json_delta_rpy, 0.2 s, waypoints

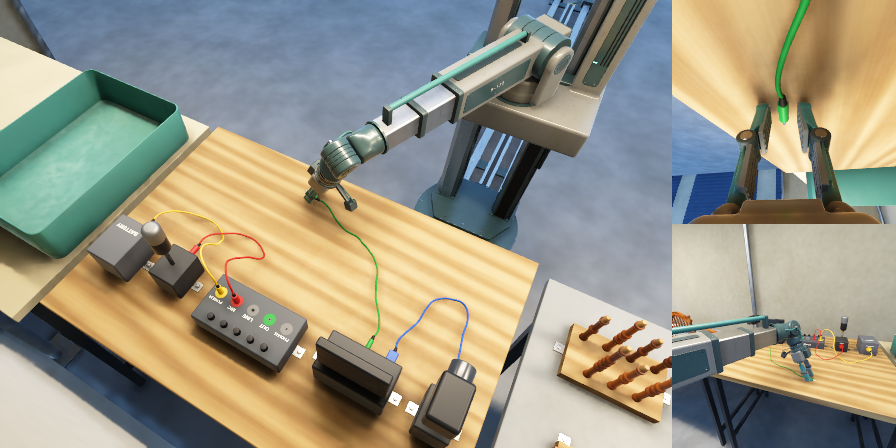R 591 -362 19, -9 -41 -91, 98 -21 0, 27. Base. Camera 1201 61 954, -49 -28 -83, -49 87 -1

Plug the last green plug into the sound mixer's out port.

{"arm": {"position": {"x": 0.0, "y": -0.1, "z": 0.0}, "grip": 0.00}, "base": {"forward": 0.2, "left": 0.0, "turn_left": 0.0}}
